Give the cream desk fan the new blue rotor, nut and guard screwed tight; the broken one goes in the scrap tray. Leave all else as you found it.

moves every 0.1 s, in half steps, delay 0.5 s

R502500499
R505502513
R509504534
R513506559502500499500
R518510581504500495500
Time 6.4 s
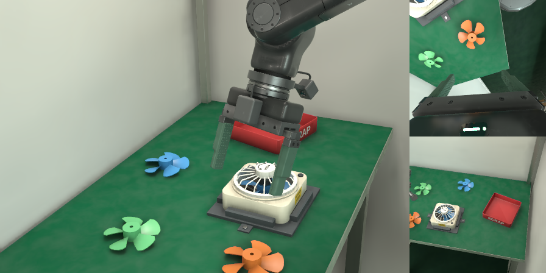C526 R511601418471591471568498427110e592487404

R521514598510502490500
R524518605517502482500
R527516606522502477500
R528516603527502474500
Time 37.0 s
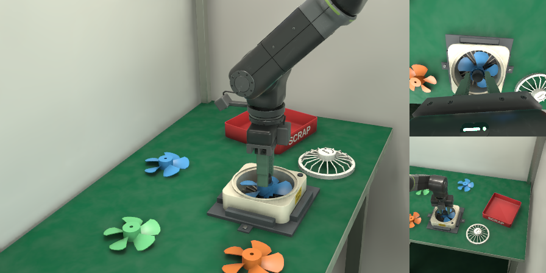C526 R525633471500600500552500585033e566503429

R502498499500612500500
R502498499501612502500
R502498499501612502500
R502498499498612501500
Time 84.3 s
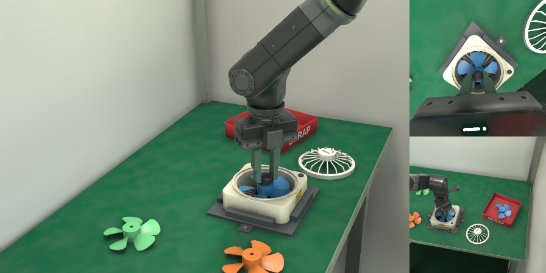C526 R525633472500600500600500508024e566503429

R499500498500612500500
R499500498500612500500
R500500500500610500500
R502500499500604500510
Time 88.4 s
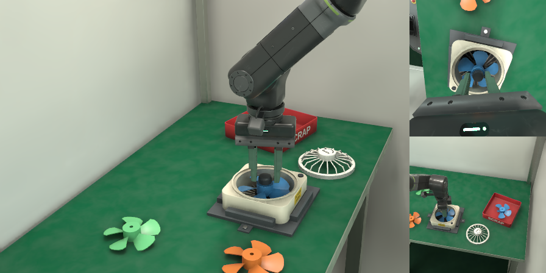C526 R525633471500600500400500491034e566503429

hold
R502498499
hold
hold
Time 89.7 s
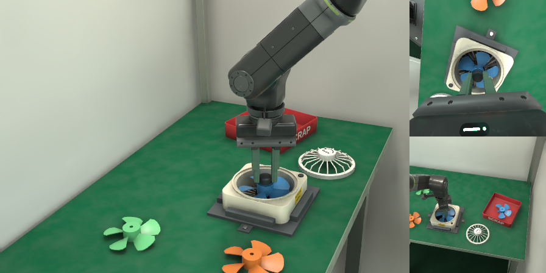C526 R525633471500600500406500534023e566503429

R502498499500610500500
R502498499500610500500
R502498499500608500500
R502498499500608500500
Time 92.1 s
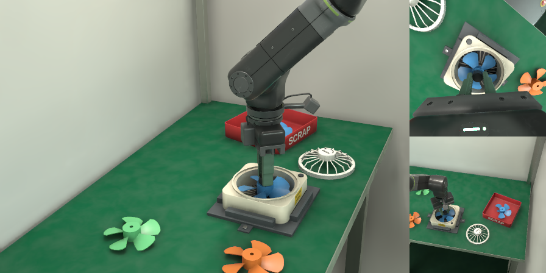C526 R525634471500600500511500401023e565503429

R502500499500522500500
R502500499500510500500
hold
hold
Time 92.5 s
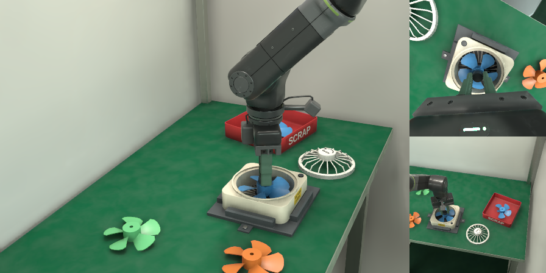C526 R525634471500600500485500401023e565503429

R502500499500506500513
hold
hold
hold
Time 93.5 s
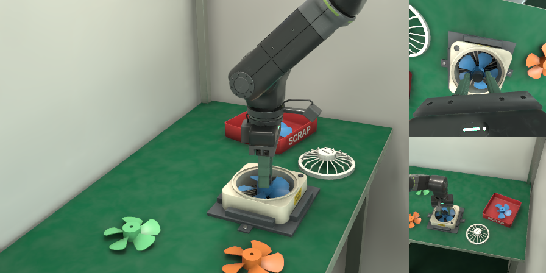C526 R525634471500600500476500403036e565503429

R560478552500404500500
R562490557500398500500
R565498558502396499500
R567498557502398499500
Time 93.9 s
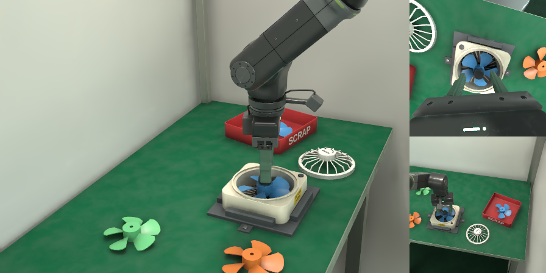C526 R527627473500600500495500400057e570500428

R566498555502398499500
R564500556500398500500
R564506556500398500500
R563512555502398499500
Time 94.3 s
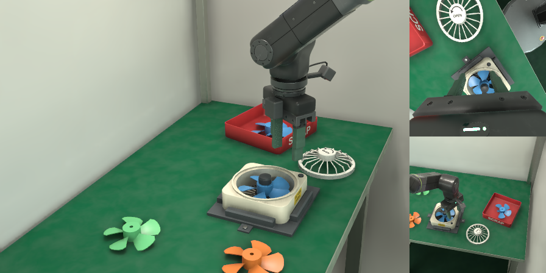C526 R542625487500600500571500429057e577499433

R552526547502404499500
R539538536502416499500
R524538519502436499500
R510528506502456499500
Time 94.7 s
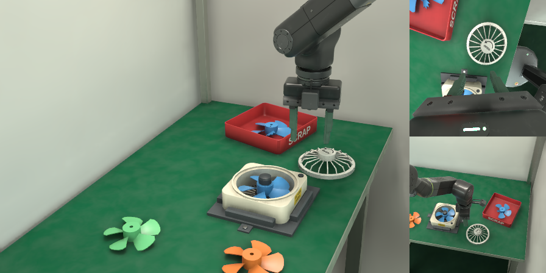C526 R554625498499600500599501488057e582499441

R503514501502478499500
R501504497
hold
R501498497500500500500
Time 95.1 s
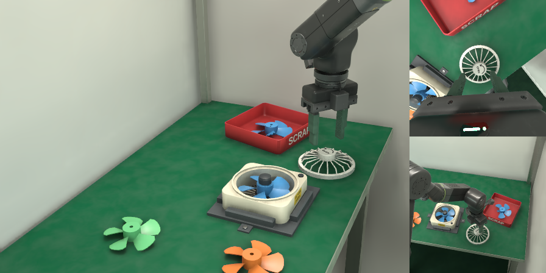C526 R563633507500600500586500551057e583503449

hold
hold
hold
hold
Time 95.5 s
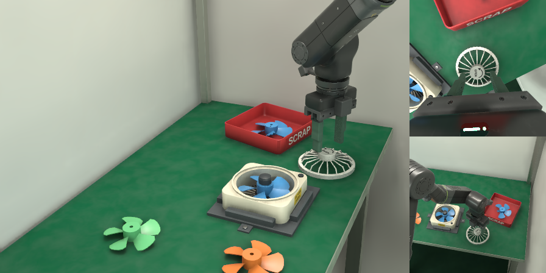C526 R563634507500600500583500556057e582504450

hold
R500498496
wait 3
R502500499
R501504497
R499508498
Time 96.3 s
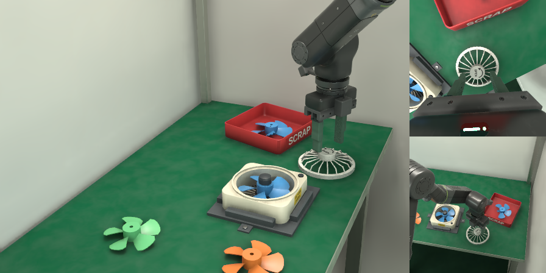C526 R563634507500600500583500556057e582504450

R499508498
R502508499
R501508497
R501510497
R501510497
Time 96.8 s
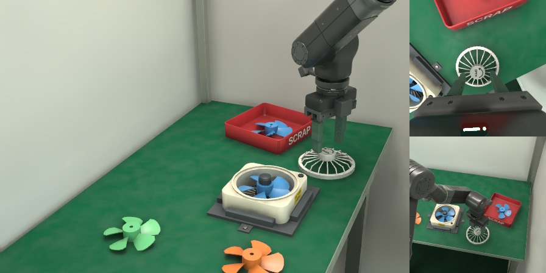C526 R563635507500600500583500556057e582505451

R501508497
R501508497
R501506497
hold
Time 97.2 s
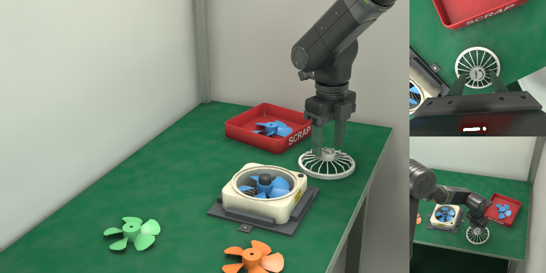C526 R563637507500600500583500556057e581506452

hold
hold
R502498499500500500460
R502498499500500500460
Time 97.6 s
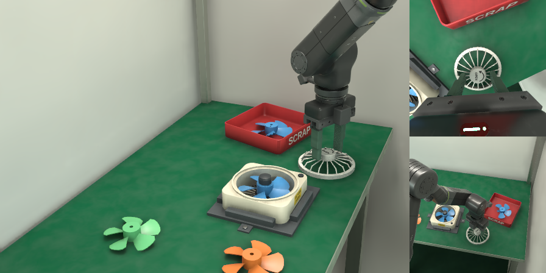C526 R563640507500600500583500556057e580507453

R501498497500500500460
R499498498500500500460
R499498498500500500463
hold
hold
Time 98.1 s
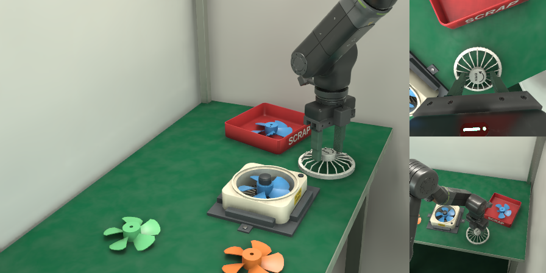C526 R563640507500600500583500556055e580507453

hold
hold
hold
R502478499501482502500
R501456497501460502500
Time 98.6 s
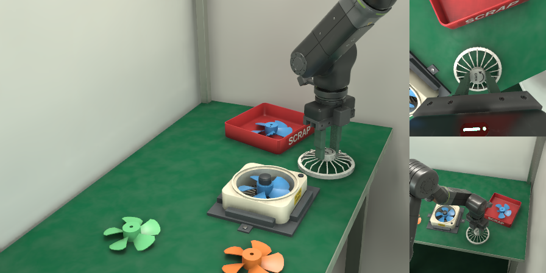C526 R563640507500600500583500556035e580507453

R502438495500432500500
R496432493502408499500
R484434483502398499500
R471442472499396498500
R460460460499396498500
R452476453500396500500
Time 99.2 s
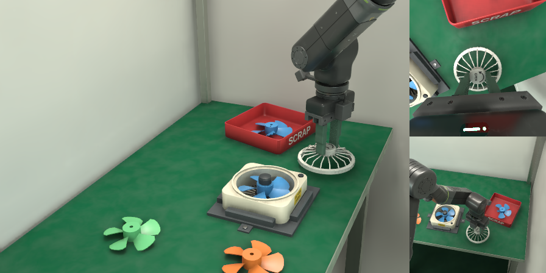C526 R563632506499600500563500578036e583503449

R448488449500396500500
R448494449500396500500
R446498450500396500500
R446500450500396500500
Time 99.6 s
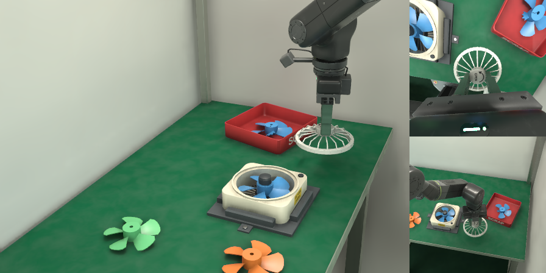C526 R559621503500600500500500600036e585498440

R448500449498396501500
R448498449498396501500
R448500449501396502500
R449506450501398502500
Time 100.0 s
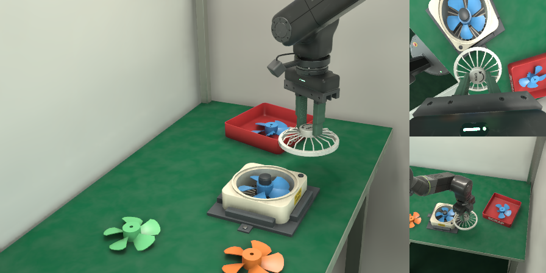C526 R547619492500600500429500571036e582497433

R452514453500400500500
R458522459500406500500
R472528474498432501500
R490526490498460501500
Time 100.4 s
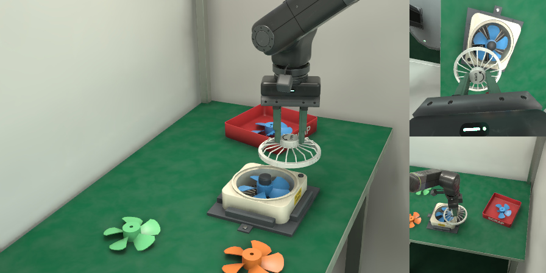C526 R534619480500600501401500490036e577497428

R501516497
R502504499501496502500
R502498499
hold
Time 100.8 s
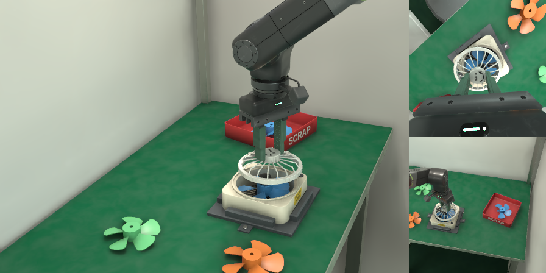C526 R525623472500600501425501434036e571499426

hold
hold
hold
R503498501
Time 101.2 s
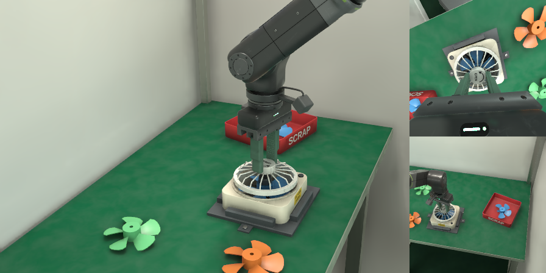C526 R524626471500600500433500426036e570500426

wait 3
R502504499
R501510497
R501510497
R502508499500508500500
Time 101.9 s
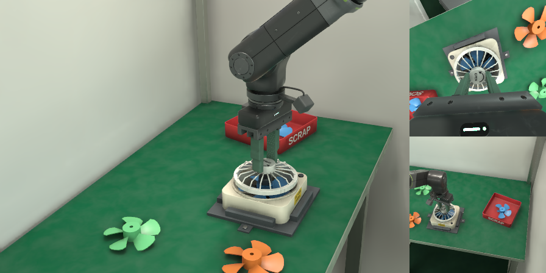C526 R525626472500600500433500426036e570500426

R504504498500546500500
R504502498500588500500
R504502498500608500500
R504502498500612500500
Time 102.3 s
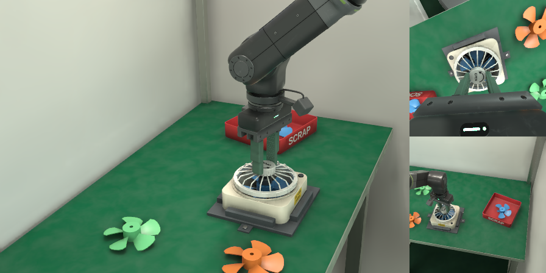C526 R524627471500600500433500426036e569500427

R504502498500612500500
R502502499498612501500
R502502499498614501500
R502502499500614500500
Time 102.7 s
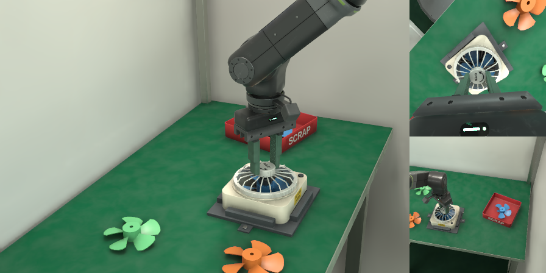C526 R525628472500600500404500471036e569500427

R501502497500612500500
R501502497500612500500
R501502497500612500500
R502502499501612502500
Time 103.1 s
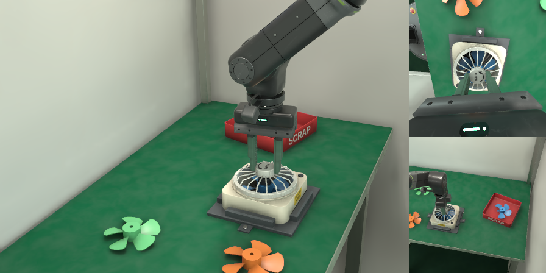C526 R525628472500600500414500552036e569500427

R500502500501614502500
R500502500500614500500
R500502500500612500500
R500502500501612502500
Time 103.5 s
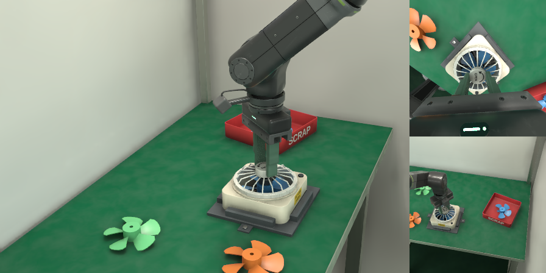C526 R525628471500600500481500598036e569500427

R500502500501614502500
R500502500500614500500
R500502500500612500500
R500502500501612502500
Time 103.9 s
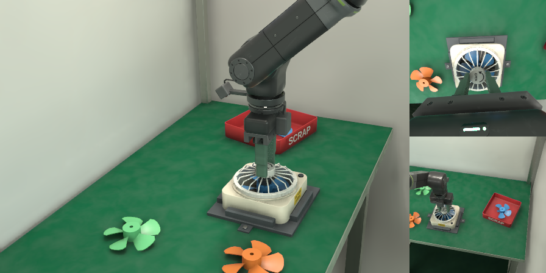C526 R525628471500600500560500580036e569501427

R501502502500612500500
R501502502500612500500
R501500502500614500500
R503500501500614500500
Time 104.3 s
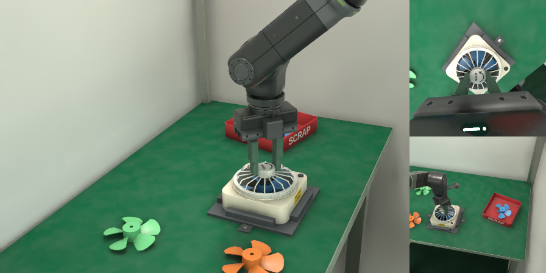C526 R525628471500600500600500509036e568501427

R503500501500612500500
R503500501500612500500
R503500501500614500500
R503500501500606500500
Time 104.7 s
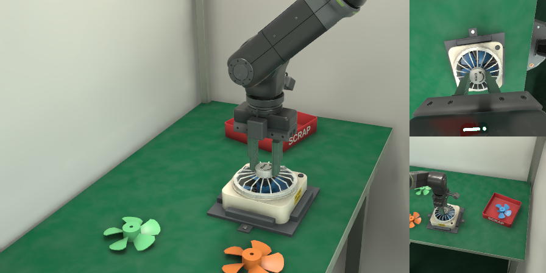C526 R524628471500600500573500432036e568501427

R502500499500568500500
R502500499500530500500
hold
hold
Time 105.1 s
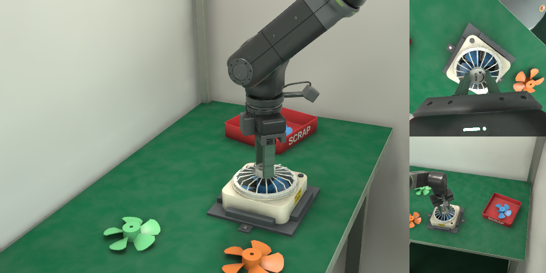C526 R524628471500600500499500400036e568501427

R502502499500506500514
hold
hold
hold
